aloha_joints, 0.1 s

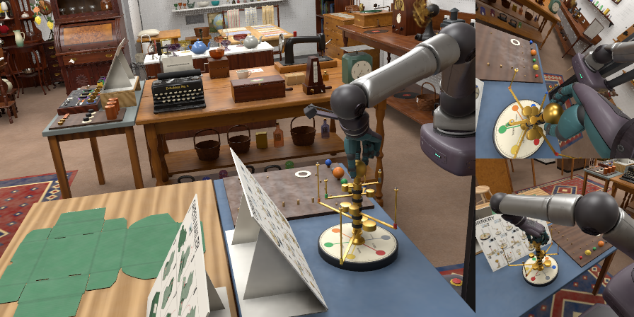R joints -61 53 -40 59 13 110 149, 459 294 235, 1 -1 -100, -55 -83 0, 37, tips 15 19 124, 24 71 125, 6 72 125, -10 43 56, -22 42 51. Torso joints 667. Base. Camera 773 1422 736, -1 -93 -36, -99 5 -9
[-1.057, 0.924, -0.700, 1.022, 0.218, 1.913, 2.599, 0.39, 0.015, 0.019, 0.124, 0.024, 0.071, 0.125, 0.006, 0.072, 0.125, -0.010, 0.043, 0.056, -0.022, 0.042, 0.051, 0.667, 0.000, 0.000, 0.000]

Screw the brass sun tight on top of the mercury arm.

[-1.053, 0.918, -0.697, 1.017, 0.216, 1.920, 2.584, 0.24, 0.015, 0.030, 0.122, 0.023, 0.067, 0.124, 0.006, 0.067, 0.123, -0.010, 0.043, 0.056, -0.022, 0.041, 0.051, 0.667, 0.000, 0.000, 0.000]
